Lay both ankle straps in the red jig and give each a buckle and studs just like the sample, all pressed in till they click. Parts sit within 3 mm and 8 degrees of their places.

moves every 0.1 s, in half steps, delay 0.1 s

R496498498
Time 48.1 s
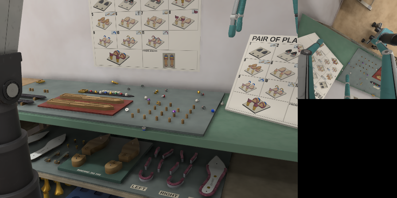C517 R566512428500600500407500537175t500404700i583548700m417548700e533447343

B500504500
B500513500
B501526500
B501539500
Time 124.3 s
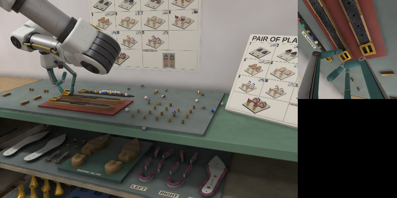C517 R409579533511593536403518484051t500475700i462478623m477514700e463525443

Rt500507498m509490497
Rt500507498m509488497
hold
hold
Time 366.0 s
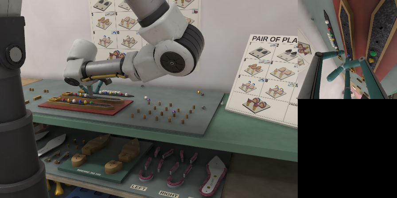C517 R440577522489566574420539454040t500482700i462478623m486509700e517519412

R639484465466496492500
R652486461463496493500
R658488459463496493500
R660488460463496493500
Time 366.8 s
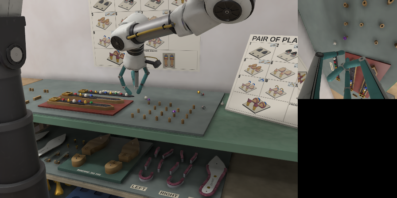C517 R487575510493589545425525439040t500483700i462478623m485509700e543489406

R661494462465496494500
R661496461465496494500
R659498461463496493500e519444502
R657500461463496493500e514454513
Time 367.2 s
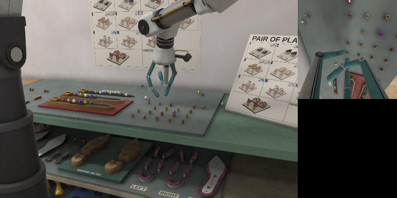C517 R513575503496596527427515433040t500483700i462478623m485509700e549476403

R644500463465496494500
R628500469469496496500
R596502476475498497500
R565504485482498496500
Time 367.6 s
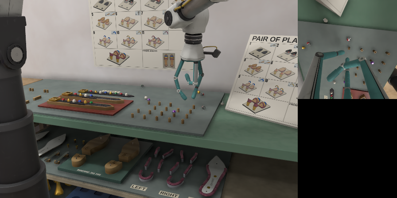C517 R538576496498600508429504430040t500483700i462478623m485509700e551470406

R534502490
hold
R504498497
hold
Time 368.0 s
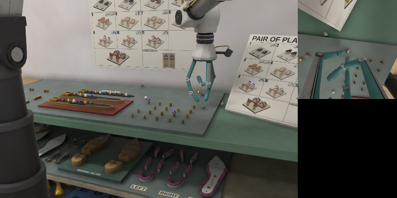C517 R547577494500600500429500429040t500483700i462478623m485509700e551470408

R498498499500500500500
hold
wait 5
R499510488
R502522481500502500500
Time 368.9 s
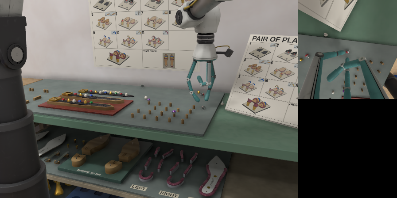C517 R547577494500600500429500429040t500483700i462478623m485509700e551470408

R502530481
R502530487
R498524495
R496516498
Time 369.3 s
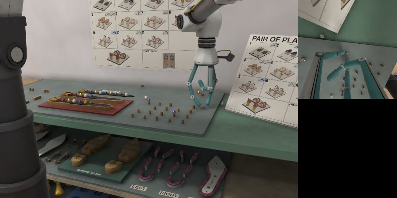C517 R548581492499600500429500430040t500483700i462478623m485509700e550471407

hold
hold
hold
hold
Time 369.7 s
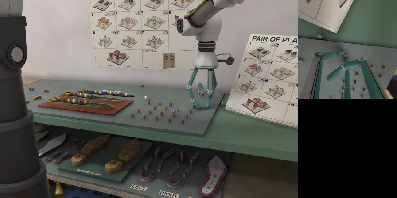C517 R548584492499600500429500430040t500483700i462478623m485509700e550472408

Rt500503500m503498500
hold
Rt500503500m503498500
Rt500503500m503498500
Rt500503500m503498500
Rt500504500m504498500
